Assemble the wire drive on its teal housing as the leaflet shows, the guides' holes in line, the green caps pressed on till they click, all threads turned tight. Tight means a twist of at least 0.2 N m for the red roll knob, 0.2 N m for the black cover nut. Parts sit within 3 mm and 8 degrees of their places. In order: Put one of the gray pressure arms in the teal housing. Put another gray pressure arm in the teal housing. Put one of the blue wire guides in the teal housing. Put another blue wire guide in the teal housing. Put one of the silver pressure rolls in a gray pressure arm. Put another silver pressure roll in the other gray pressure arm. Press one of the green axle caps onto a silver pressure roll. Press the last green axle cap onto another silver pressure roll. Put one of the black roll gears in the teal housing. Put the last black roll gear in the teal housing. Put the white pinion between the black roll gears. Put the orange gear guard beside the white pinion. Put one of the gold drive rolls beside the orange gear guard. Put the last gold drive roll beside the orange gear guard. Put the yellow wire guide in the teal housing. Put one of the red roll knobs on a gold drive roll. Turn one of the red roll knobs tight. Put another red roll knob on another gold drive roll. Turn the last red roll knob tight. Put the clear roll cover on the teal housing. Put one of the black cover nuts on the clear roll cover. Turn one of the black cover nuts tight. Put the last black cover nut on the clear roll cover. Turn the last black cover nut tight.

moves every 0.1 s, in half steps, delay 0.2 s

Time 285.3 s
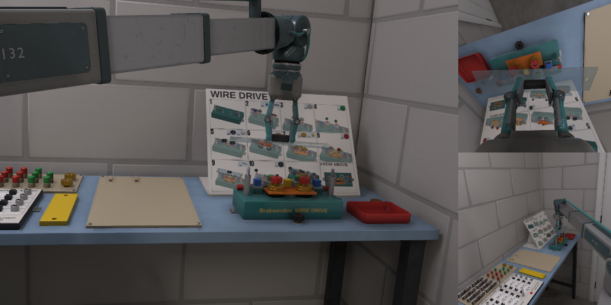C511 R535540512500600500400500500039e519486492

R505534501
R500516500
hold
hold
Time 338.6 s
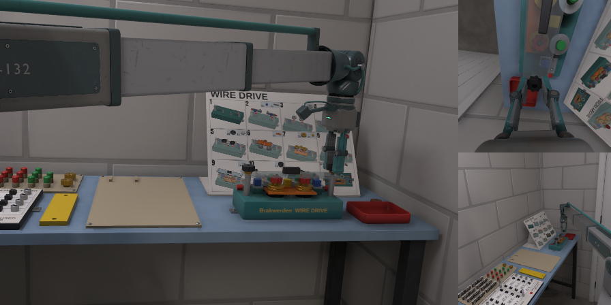C511 R566555516500600500475500597026e549499499

R500502500499640498500
R500502500500638500500
R500502500500638500500
R500502500500638500500
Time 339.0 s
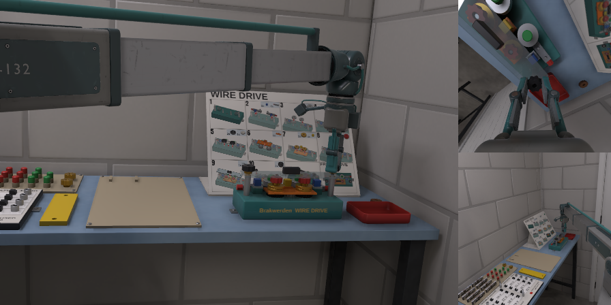C511 R566555516500600500554500584026e548499499

R500502500500638500500
R500502500500638500500
R500502500500638500500
R500502500500632500500
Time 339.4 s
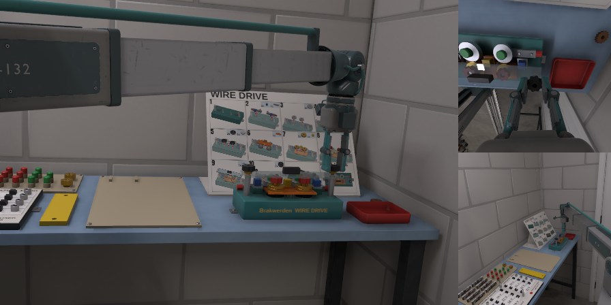C511 R566555516500600500598500519026e548499499

R500502500500594500500
hold
hold
hold
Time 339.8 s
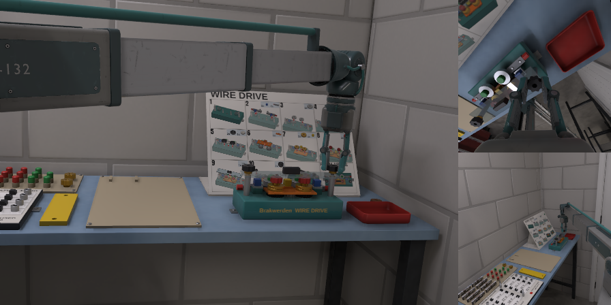C511 R566555516500600500588500452026e549499499

hold
R500502500500484500510
R500502500500464500506
R500502500500428500500
R500500500500396500500
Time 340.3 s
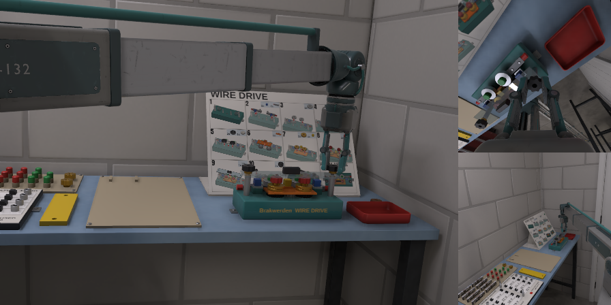C511 R566555516500600500587500451026e549499499

R500498500500372500500
R500500500500364500500
R500500500500362500500
R500500500500364500500
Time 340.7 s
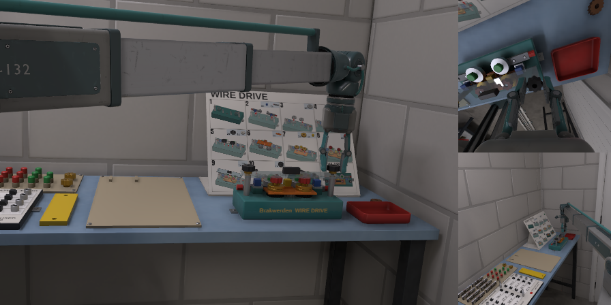C511 R566555516500600500600500501032e548499499

R500500500500364500500
R500500500500364500500
R500500500500362500500
R500500500500362500500
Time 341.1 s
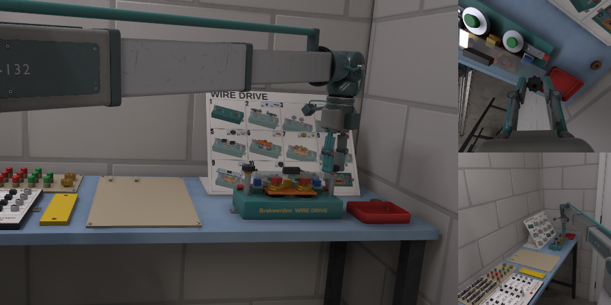C511 R566555516500600500569500573032e548499499

R500500500500362500500
R501500502500364500500
R501500502500364500500
R500500500498364501500
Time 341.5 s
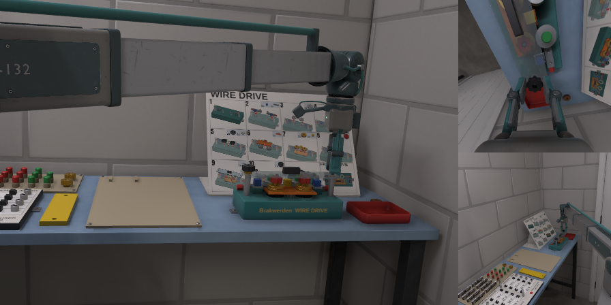C511 R566555516500600500485500599032e548499499

R500500500498362501500
R500500500500362500500
R500500500500362500500
R500500500500364500500
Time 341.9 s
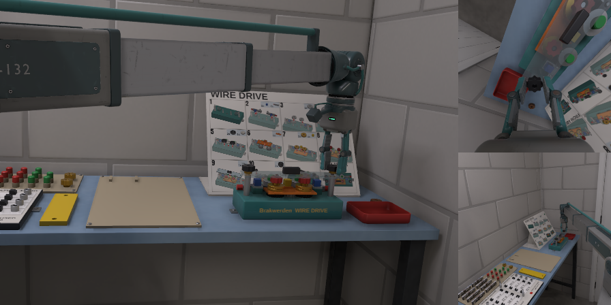C511 R566555517500600500424500565032e548499499

R500500500500364500500
R500500500500364500500
R500500500500362500500
R500500500500362500500
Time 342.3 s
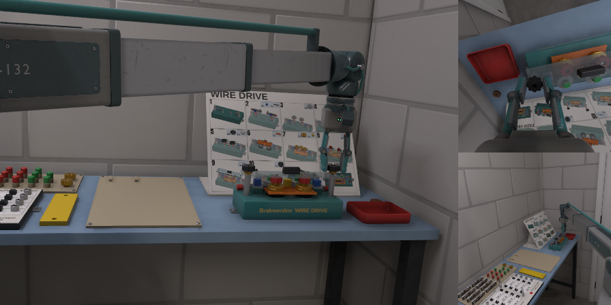C511 R566555517500600500400500491032e548499499

R500500500500362500500
R500500500500364500500
R500500500500364500500
R500500500500364500500
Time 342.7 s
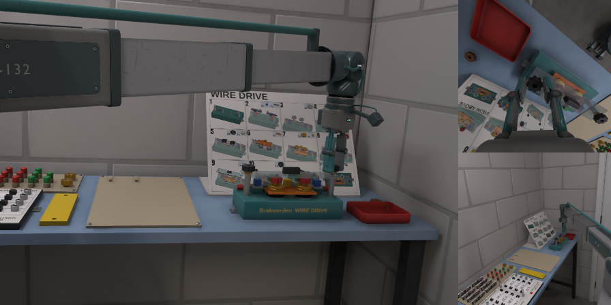C511 R566555517500600500446500416032e548499499

R500500500500362500500
R500500500500370500500
R500500500500408500500
R500500500500452500500
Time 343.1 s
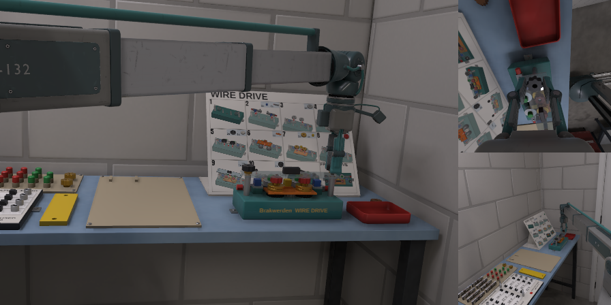C511 R566555517500600500524500403032e548499499

R500500500500484500500
hold
hold
R500500500500516500468
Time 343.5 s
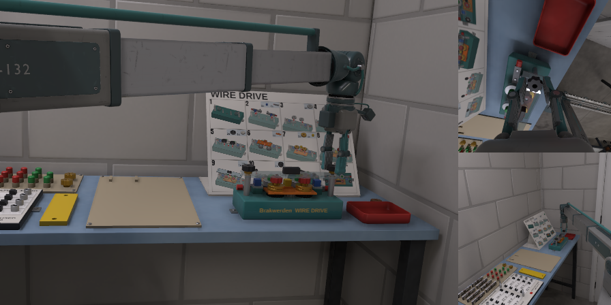C511 R566555517500600500552500415032e548499499

R500500500500536500500
R500500500500574500500
R500500500500604500500
R500500500500626500500
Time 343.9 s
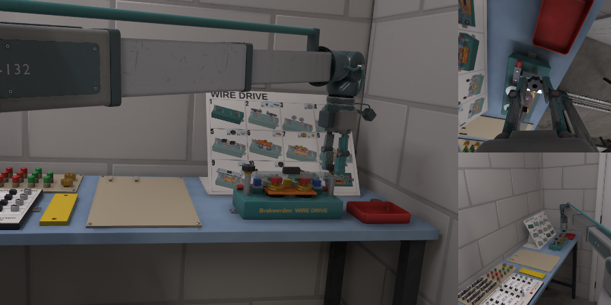C511 R566555517500600500546500411026e548499499

R500500500500634500500
R500500500500638500500
R500500500500638500500
R500500500500638500500
